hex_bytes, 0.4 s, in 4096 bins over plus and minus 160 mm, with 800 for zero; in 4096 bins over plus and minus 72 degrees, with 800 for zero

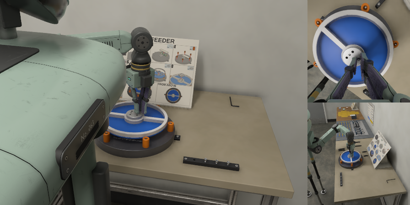R -31 486 912, -1 100 0, 82 0 57, 9. Base. Camera 589, 2 45 89, 100 -4 0

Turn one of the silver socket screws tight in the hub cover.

8057F98027F97FB8C9F39800800800
